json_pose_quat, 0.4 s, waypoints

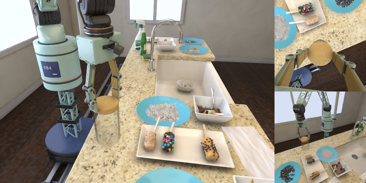R 720 555 190, 0 0 -100, 85 -53 0, 98. Camera 1322 746 577, -86 -10 -49, -12 99 0
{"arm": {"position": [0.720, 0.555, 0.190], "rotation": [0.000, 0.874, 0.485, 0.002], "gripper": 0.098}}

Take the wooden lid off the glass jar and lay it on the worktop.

{"arm": {"position": [0.720, 0.555, 0.195], "gripper": 0.080}}
